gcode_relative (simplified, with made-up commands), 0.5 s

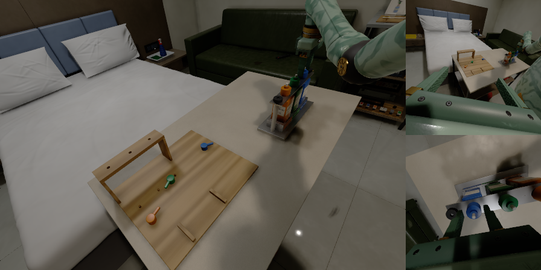R -77 -754 177, -1 -1 -100, 78 63 -2, 46. L 395 108 425, 14 -93 -35, -99 -13 -6, 110. Base. Camera 350 -117 509, -1 -74 -67, -99 12 -12

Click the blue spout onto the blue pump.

T1 G91 G1 X0.8 Y0.0 Z3.9 A0.6 B0.4 C55.6 S45.7
